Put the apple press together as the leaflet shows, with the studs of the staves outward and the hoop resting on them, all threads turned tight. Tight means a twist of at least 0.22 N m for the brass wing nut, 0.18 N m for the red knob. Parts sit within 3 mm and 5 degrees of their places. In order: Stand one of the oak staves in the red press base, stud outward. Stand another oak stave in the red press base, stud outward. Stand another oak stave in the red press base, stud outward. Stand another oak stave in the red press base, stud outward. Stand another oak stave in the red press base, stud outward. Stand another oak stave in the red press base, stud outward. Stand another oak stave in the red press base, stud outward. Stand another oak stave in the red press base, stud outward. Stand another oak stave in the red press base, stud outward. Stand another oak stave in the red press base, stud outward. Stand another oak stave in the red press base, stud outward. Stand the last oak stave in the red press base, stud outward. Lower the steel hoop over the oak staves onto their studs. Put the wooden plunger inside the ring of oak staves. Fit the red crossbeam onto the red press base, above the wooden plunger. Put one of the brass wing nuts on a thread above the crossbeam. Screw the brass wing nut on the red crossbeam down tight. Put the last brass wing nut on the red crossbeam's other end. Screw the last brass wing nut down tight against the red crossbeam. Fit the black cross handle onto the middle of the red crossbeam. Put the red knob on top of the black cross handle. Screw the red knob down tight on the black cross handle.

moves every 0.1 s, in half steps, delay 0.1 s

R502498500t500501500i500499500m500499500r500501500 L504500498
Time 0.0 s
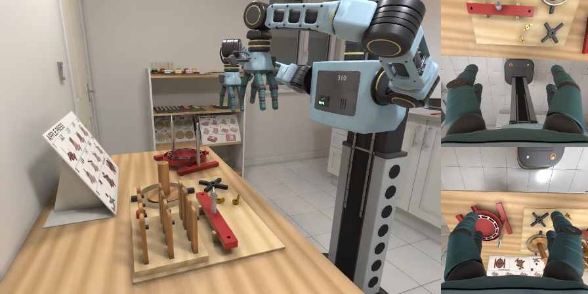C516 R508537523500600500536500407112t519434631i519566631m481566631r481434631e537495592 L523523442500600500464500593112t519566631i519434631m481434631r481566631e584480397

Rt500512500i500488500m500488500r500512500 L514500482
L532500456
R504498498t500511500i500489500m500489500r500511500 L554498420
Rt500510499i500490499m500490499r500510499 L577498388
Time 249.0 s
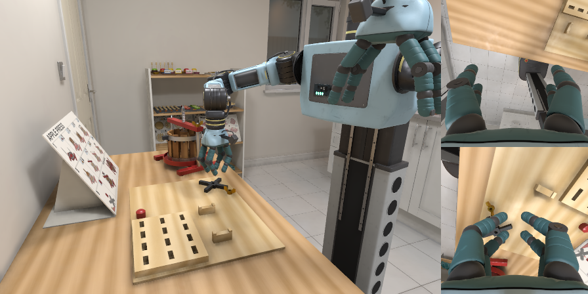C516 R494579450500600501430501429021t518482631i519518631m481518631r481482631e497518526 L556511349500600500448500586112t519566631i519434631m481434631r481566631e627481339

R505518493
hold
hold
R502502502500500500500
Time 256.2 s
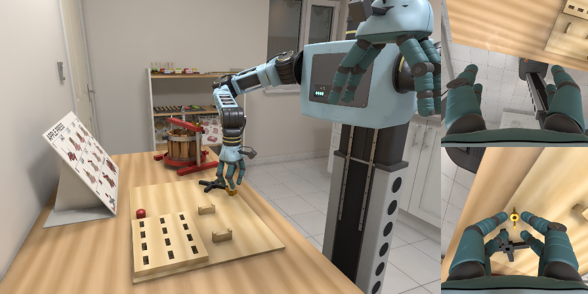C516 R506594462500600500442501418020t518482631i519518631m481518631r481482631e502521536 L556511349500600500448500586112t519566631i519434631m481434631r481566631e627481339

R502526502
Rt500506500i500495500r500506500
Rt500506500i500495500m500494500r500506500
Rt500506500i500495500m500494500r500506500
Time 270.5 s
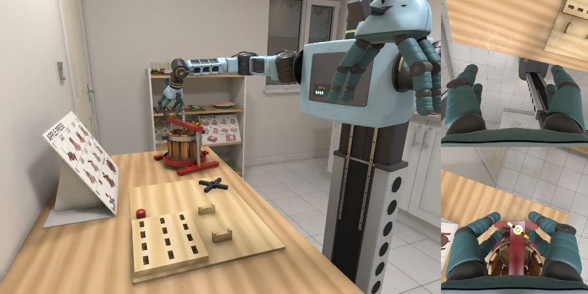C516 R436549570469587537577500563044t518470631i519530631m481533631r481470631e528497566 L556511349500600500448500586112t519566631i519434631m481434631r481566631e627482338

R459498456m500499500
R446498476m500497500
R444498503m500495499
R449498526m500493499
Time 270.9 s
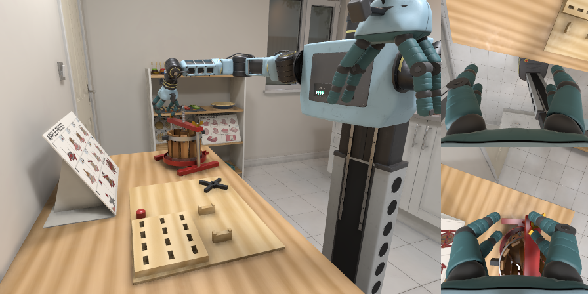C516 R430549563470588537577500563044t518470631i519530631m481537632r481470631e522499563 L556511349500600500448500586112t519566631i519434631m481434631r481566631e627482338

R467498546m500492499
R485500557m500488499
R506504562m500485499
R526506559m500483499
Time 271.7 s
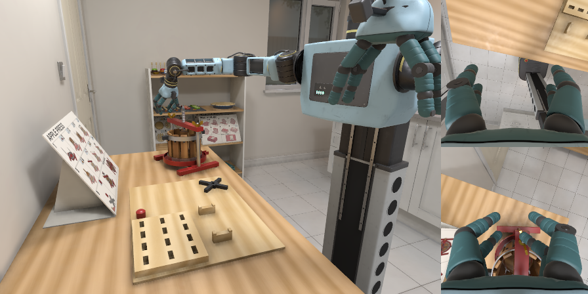C516 R432549574470588537578500563044t518470631i519530631m481516627r481470631e523498563 L556511349500600500448500586112t519566631i519434631m481434631r481566631e627482338

R530502449m500510503
R511496440m500509501
R483498444
R463500455m500503500
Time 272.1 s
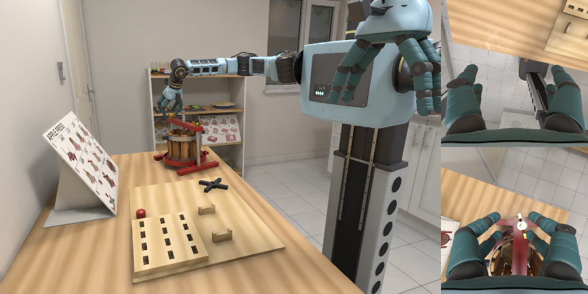C516 R436549567469588537577500563044t518470631i519530631m481529631r481470631e527497566 L556511349500600500448500586112t519566631i519434631m481434631r481566631e627482338

R448500478
R443500501
R449498526
R465498546m500495499
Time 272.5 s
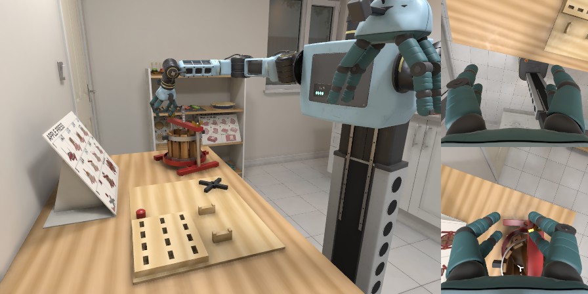C516 R428550564470588537577500563044t518470631i519530631m481534632r481470631e520500561 L556511349500600500448500586112t519566631i519434631m481434631r481566631e627482338

R487498559m500495499
R512500561m500497499
R536500551m500499500
R554500536
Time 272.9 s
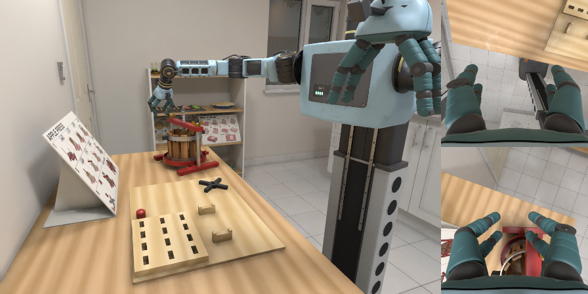C516 R425550572470588537577500563044t518470631i519530631m481526630r481470631e518500560 L556511349500600500448500586112t519566631i519434631m481434631r481566631e627482338

R562500510m500504501
R563500486m500507502
R551500462m500508502
R532500446m500508501
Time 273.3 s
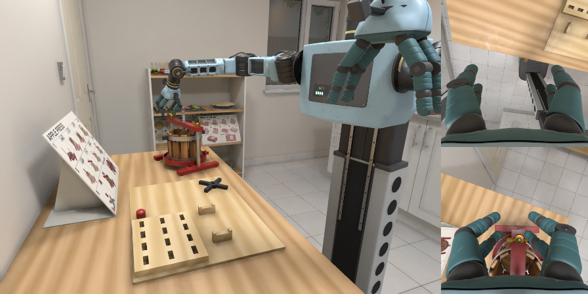C516 R434550574469587537577500563044t518470631i519530631m481526631r481470631e526498565 L556511349500600500448500586112t519566631i519434631m481434631r481566631e627482338

R504500439m500506501
R480498440
R459498456m500499500
R449498474
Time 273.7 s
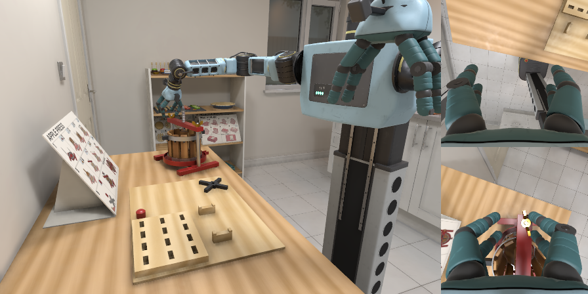C516 R434550565469588537577500563044t518470631i519530631m481536632r481470631e526497565 L556511349500600500448500586112t519566631i519434631m481434631r481566631e627482338

R460492488m500494499
R477482496m500493499
R492470499m500491499
R500464502498492498500t500505500i500494500m500493499r500506500
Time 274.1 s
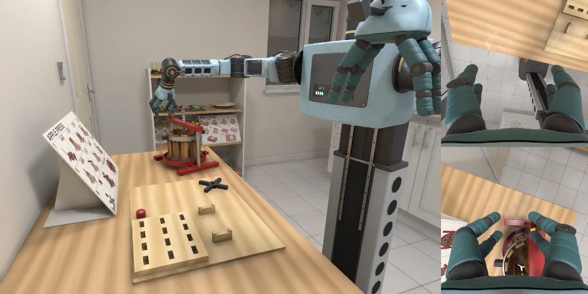C516 R428549563470588537577500563044t518470631i519530631m481534631r481470631e520500561 L556511349500600500448500586112t519566631i519434631m481434631r481566631e627482338

R510472511488458486500t500512500i500488500m500487499r500512500
R517486518477418469500m500488500r500512500
R524496525473386458500t500507500i500494500m500488500r500505500
R524500525476370453500t500504500i500496500m500496500r500505500
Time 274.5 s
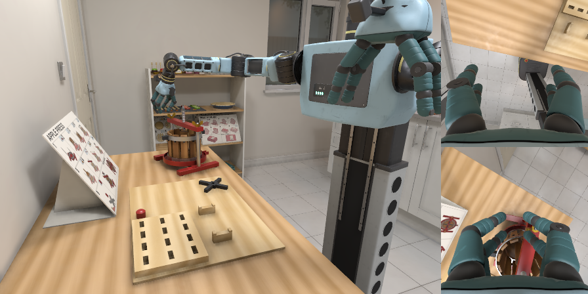C516 R429545564472593523559498580023t518481631i519520631m481522631r481480631e521499562 L556511349500600500448500586112t519566631i519434631m481434631r481566631e627482338

R526502522485362456500i500497500m500496500
R525504520494360460500t500507498i500489497m500490497r500512496
R527504518501358467500t500501500i500498500m500498500r500502500
R527504518506360473500t500508498i500488496m500488496r500512496
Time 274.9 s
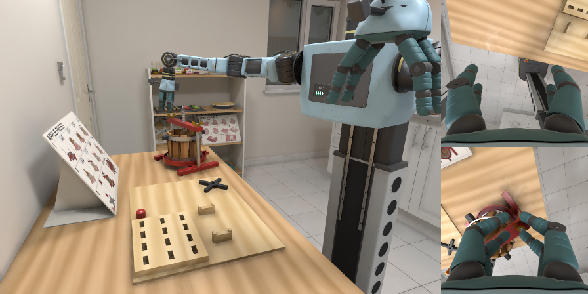C516 R433546567488599500490499599012t518486630i519514630m481514630r481487630e517500559 L556511349500600500448500586112t519566631i519434631m481434631r481566631e627482338

R529502518509360480500t500498501i500503501m500503501r500496501
R529500518508368489500r500496501
R523500515505402495500m500506502
R516498510504442497500
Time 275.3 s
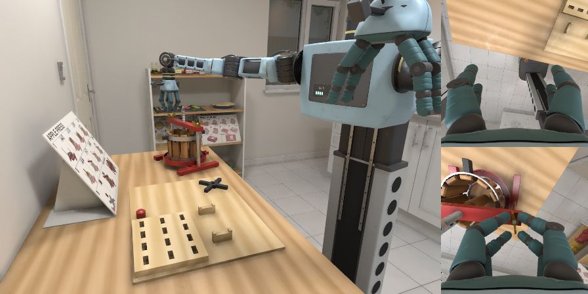C516 R437547570499600499425500566012t518485631i519514630m481514630r481486630e512501555 L556511349500600500448500586112t519566631i519434631m481434631r481566631e627482338

Ri500502501
R504498499
hold
hold
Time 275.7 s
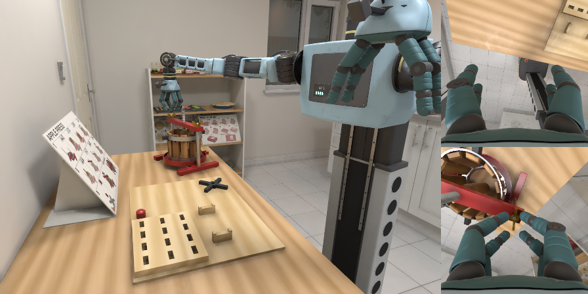C516 R438547571500600500415500552016t518484631i519516631m481516631r481484631e513501555 L556511349500600500448500586112t519566631i519434631m481434631r481566631e627482338

R502502500500502500500
R504508499500504500500
R502518500500514500500
R502524500500524500500
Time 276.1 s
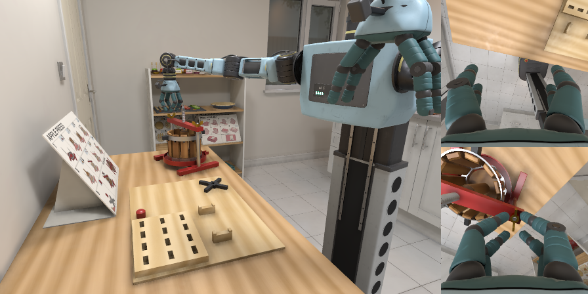C516 R438548571500600500416500554016t518484631i519516631m481516631r481484631e513501555 L556511349500600500448500586112t519566631i519434631m481434631r481566631e627482338

R502526500500524500500
R502524498t500504500i500495500m500496500r500504500
R504518499
Rt500504500i500495500m500496500
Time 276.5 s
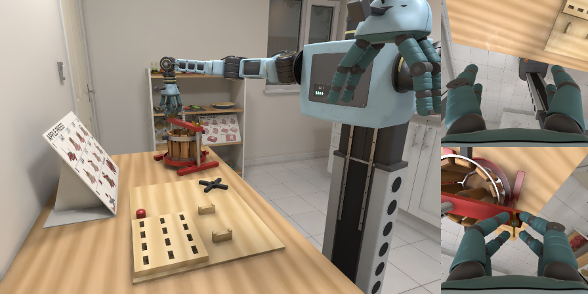C516 R438552571500600500422500562012t518486631i519514631m481515631r481485631e513502555 L556511349500600500448500586112t519566631i519434631m481434631r481566631e627482338

R504502499t500504500i500495500m500496500r500504500
Rt500504500i500495500m500496500r500504500
Rt500504500i500495500m500496500
Rt500504500i500499499m500496500r500504500
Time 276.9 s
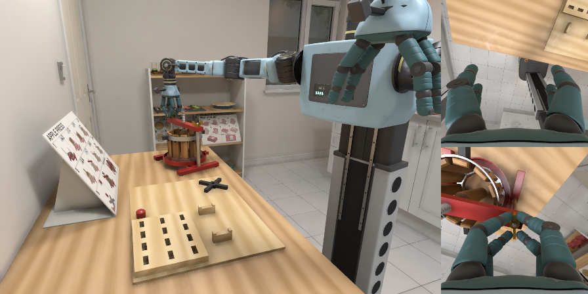C516 R438553571500600500422500563002t518491631i519509632m481510631r481490631e513502556 L556511349500600500448500586112t519566631i519434631m481434631r481566631e627482338

Rt500499500i500500499m500496500r500502500
Rt500506497i500489495m500492496r500508496
Rt500516491i500473485m500476486r500524486
Rt500526483i500461471m500464472r500536473
Rt500527482i500461469m500463470r500538470
R504496499500504500500
R504496499500528500500
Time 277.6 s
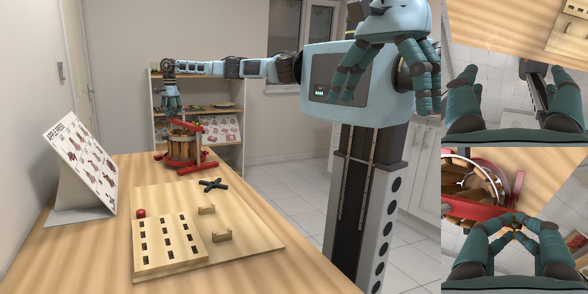C516 R438553571500600500422500563000t518493630i519507630m481506630r481493630e513502556 L556511349500600500448500586112t519566631i519434631m481434631r481566631e627482338

R504496499500554500500
R504496499500576500500
R504496499500584500500
R504496499500576500500
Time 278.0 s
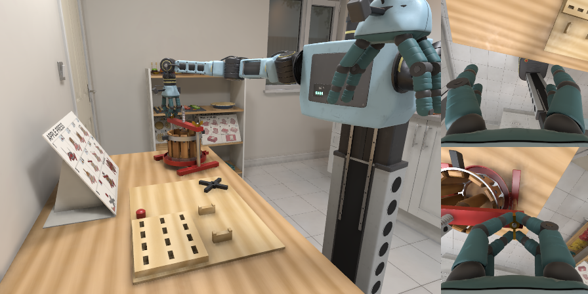C516 R438553571500600500434500575000t518493630i519507630m481507630r481493630e513502556 L556511349500600500448500586112t519566631i519434631m481434631r481566631e627482338

R502496500500564500500
R502496498500554500500
R504496497500548500500
R504496499500546502500
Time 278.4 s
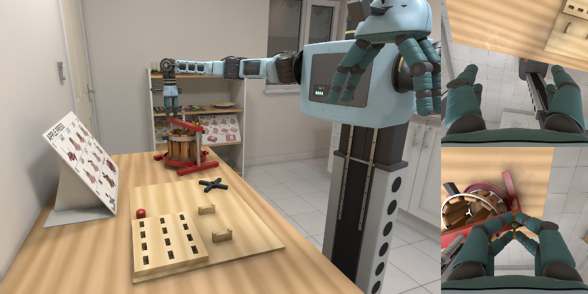C516 R438553571500600500472500596000t518493630i519507630m481507630r481493630e513502555 L556511349500600500448500586112t519566631i519434631m481434631r481566631e627482338

R504496499500546500500
R504496499500546500500
R502496500500546500500
R502496500500546500500
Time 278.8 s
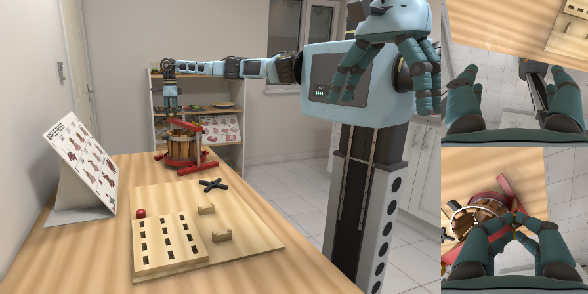C516 R438553571500600500497500600000t518493630i519507630m481507630r481493630e513502556 L556511349500600500448500586112t519566631i519434631m481434631r481566631e627482338

R502496500500546500500
R502496500500546500500
R502496500500546500500
R502496500500546500500
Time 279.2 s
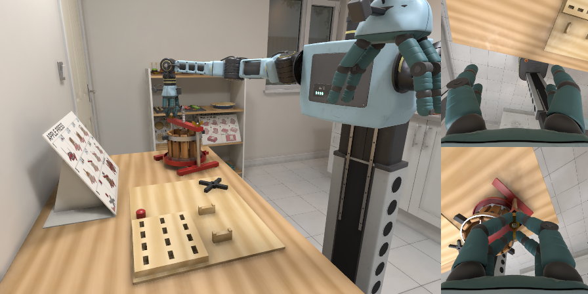C516 R438553571500600500522500598000t518493630i519507630m481507630r481493630e513502555 L556511349500600500448500586112t519566631i519434631m481434631r481566631e627482338

R502496500500546500500
R502496500500546500500
R502496500500546500500
R502496500500546500500
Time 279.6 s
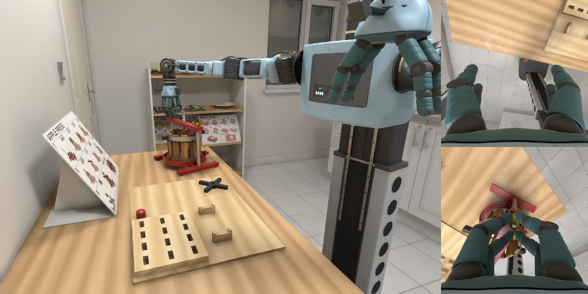C516 R438553571500600500546500589000t518493630i519507630m481507630r481493630e513502555 L556511349500600500448500586112t519566631i519434631m481434631r481566631e627482338

R502496500500546500500
R502496500500546500500
R502496500500546502500
R502496500500546502500
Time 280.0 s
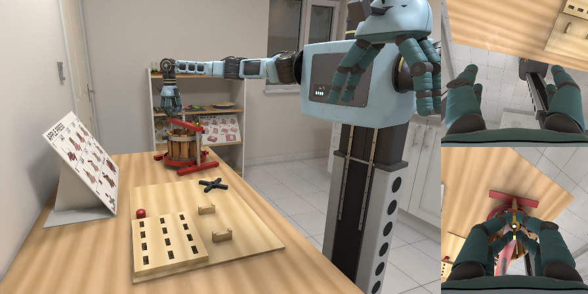C516 R438553571500600500566500575000t518493630i519507630m481507630r481493630e513502555 L556511349500600500448500586112t519566631i519434631m481434631r481566631e627482338

R502496500500546500500
R502496500500546500500
R502496500500546500500
R502496500500546500500
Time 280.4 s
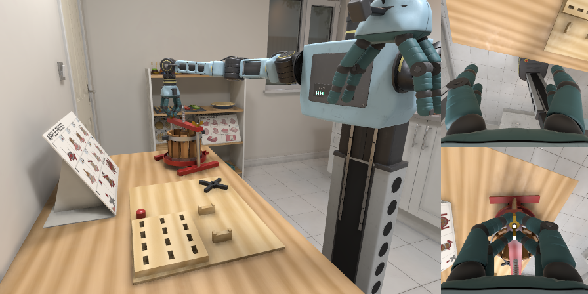C516 R438553571500600500583500556000t518493630i519507630m481507630r481493630e513502555 L556511349500600500448500586112t519566631i519434631m481434631r481566631e627482338

R502496500500546500500
R502496500500546500500
R502496500500544500500t501525483i500462470m500463469
R502496500500544500500
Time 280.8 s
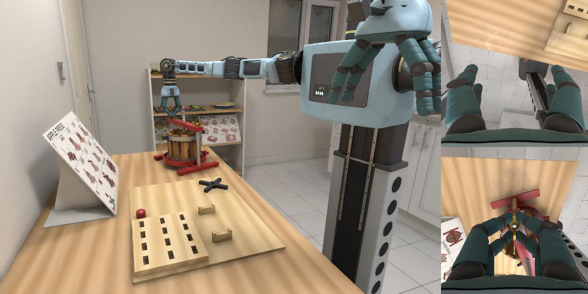C516 R438553571500600500594500533000t518493630i519507630m481507630r481493630e513502555 L556511349500600500448500586112t519566631i519434631m481434631r481566631e627482338

R502494500500546502500
R502494500500546502500
R502494500500546502500
R502494500500546500500
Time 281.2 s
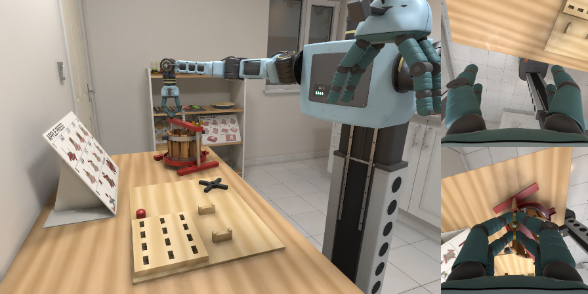C516 R438553571500600500600500509000t519493630i519507630m481507630r481493630e513502556 L556511349500600500448500586112t519566631i519434631m481434631r481566631e627482338

R502494500500546500500
R502494500500546500500
R502494500500546500500
R504494499500546500500
